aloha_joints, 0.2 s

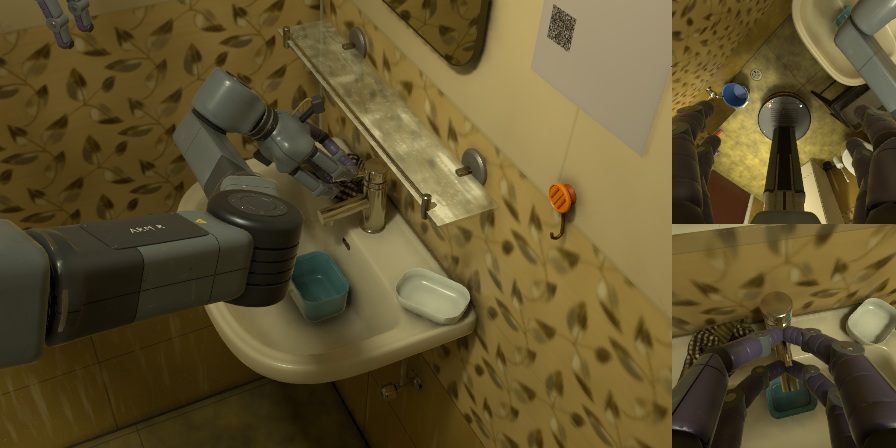R joints 62 31 -86 69 26 -82 -164, 826 -327 1014, 40 -58 -71, -82 -57 0, 0, tips 22 -8 176, 22 7 176, -22 9 176, -22 -6 176. L joints 120 32 -98 90 -65 98 -32, 534 17 1397, 0 0 -100, 0 -100 0, 151, tips 22 88 176, 22 -88 176, -22 -88 176, -22 88 176. Torso joints 829. Camera -205 -673 1905, 70 24 -68, 34 -94 2
[2.089, 0.556, -1.713, 1.572, -1.132, 1.707, -0.556, 1.00, 0.022, 0.088, 0.176, 0.022, -0.088, 0.176, -0.022, -0.088, 0.176, -0.022, 0.088, 0.176, 1.088, 0.533, -1.495, 1.207, 0.447, -1.428, -2.858, 0.00, 0.022, -0.008, 0.176, 0.022, 0.007, 0.176, -0.022, 0.009, 0.176, -0.022, -0.006, 0.176, 0.829]

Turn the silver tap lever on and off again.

[2.090, 0.556, -1.713, 1.572, -1.132, 1.707, -0.555, 1.00, 0.022, 0.088, 0.176, 0.022, -0.088, 0.176, -0.022, -0.088, 0.176, -0.022, 0.088, 0.176, 1.081, 0.524, -1.499, 1.197, 0.442, -1.421, -2.850, 0.00, 0.022, -0.005, 0.174, 0.022, 0.003, 0.174, -0.022, 0.005, 0.174, -0.022, -0.002, 0.174, 0.829]
